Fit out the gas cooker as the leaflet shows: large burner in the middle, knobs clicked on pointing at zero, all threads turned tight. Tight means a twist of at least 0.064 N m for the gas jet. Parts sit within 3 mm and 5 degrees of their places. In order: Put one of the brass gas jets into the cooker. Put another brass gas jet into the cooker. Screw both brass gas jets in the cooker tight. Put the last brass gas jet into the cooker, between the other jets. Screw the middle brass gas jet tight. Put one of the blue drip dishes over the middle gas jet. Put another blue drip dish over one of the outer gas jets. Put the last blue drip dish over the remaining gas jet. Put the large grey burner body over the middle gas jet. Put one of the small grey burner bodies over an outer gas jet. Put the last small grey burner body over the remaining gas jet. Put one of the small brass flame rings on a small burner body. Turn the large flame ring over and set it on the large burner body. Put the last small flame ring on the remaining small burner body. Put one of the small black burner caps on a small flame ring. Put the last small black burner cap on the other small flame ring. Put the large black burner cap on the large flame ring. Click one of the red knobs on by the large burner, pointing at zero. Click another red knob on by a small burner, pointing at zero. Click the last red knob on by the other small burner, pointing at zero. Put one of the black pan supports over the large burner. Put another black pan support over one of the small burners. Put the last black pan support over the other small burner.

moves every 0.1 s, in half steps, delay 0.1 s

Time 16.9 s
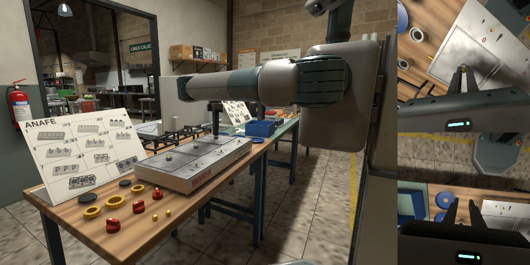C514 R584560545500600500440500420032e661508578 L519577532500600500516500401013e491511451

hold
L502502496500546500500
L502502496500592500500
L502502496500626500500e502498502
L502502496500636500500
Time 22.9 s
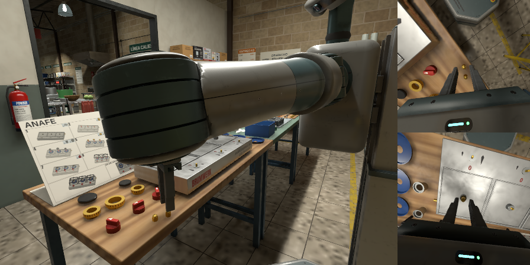C514 R519569531500600500449500414032e593515572 L473592386500600500547500412036e487512303

R502514502 L502514500
R502530502 L502528500
R502542504 L502538498
R500538504 L502536498
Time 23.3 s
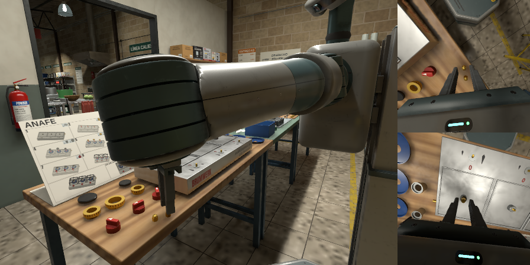C514 R519573532500600500449500414032e593517572 L473596386500600500547500412036e487513303

R502526502 L504524498
R502512500500500500468 L502512500500500500464
L502502500
hold
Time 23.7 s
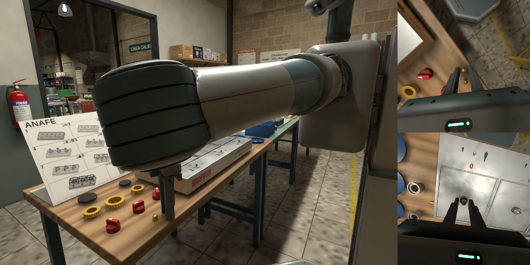C514 R519577532500600500449500414013e594519572 L473600385500600499547499412013e487514304

hold
L502494500
L502474504
L501448512500498500500e492484505
L499422532500494500500e478478522
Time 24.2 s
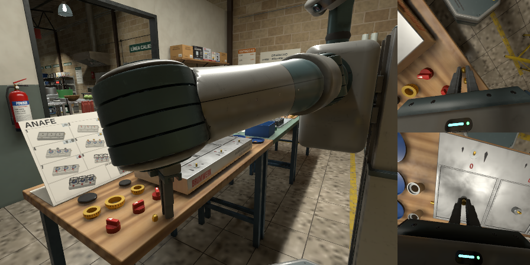C514 R519577532500600500449500414013e594519572 L473598386500600500547500412013e487513304

L494406555500488500500
L491408585498482500500
L486418607498478500500
L484432626500474500500
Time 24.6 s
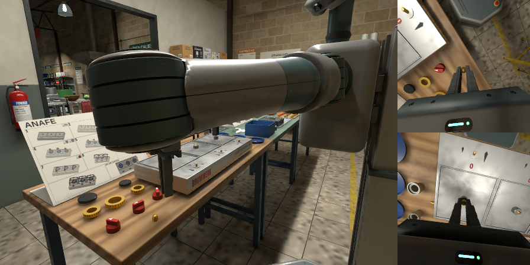C514 R519577532500600500449500414013e594519572 L472582396500600500554500416013e478510315

L483442636500472500500
L483448642500470500500
Re498504498 L483450644500470502500e437478645
L483450644502470502500e449472642
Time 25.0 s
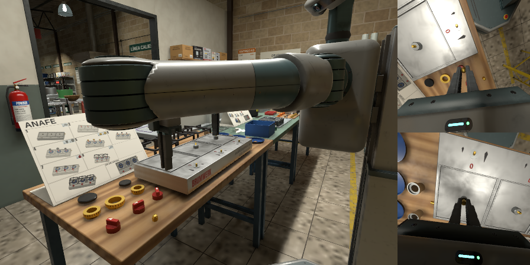C514 R519577532500600500449500414013e594519572 L469572420501600499568498426013e466508339

Re496498498 L483452642502470502500
L483462636502472502500
L484476624502474502500
L491506587502482502500
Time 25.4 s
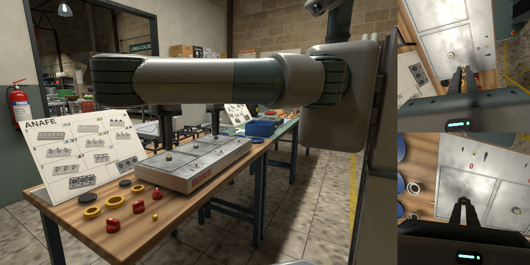C514 R519577532500600500449500414013e594519572 L466565444501600499580499440013e460503363

L496528548502490502500
L499532516
hold
hold
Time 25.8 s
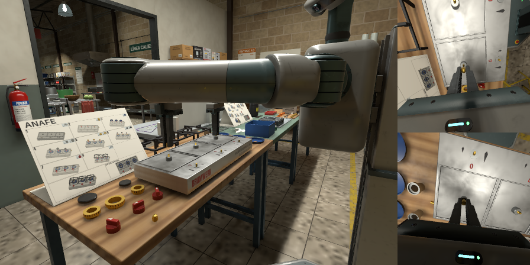C514 R519577532500600500449500414013e594519572 L465569453500600499584500445013e460505369

L502498500500500500500
L502498500
L502500500
L502514498500494500500
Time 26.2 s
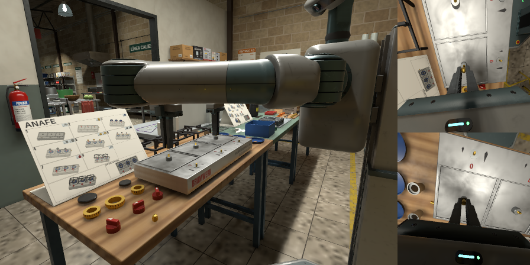C514 R519577532500600500449500414013e594519572 L465569454500600500584500445013e460505369

L502528498500490500500
L504532498500490500500
L502528498
L502524500
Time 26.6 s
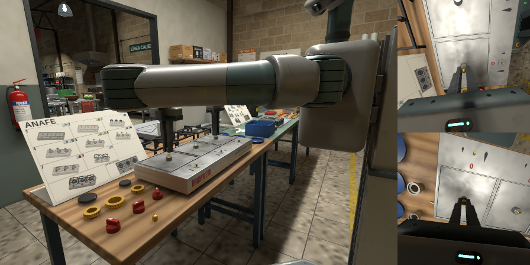C514 R519577532500600500449500414013e594519572 L466574453500600500586499449013e460508369

L502520500
L502514500
hold
hold
